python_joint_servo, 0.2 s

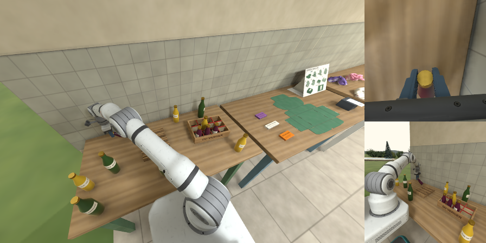R joints -30 66 48 0 66 -66, 697 368 91, 0 0 -100, 99 11 0, 24. Torso joints 536. Base. Camera -1 119 769, 65 -27 -71, -39 -92 0
arm.servo_j([-0.524, 1.160, 0.830, 0.000, 1.149, -1.153])
arm.gripper.move(0.024)
torso.move(0.536)
base.move(0.000, 0.000, 0.000)

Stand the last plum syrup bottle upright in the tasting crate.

arm.servo_j([-0.490, 1.098, 0.903, -0.003, 1.141, -1.186])
arm.gripper.move(0.023)
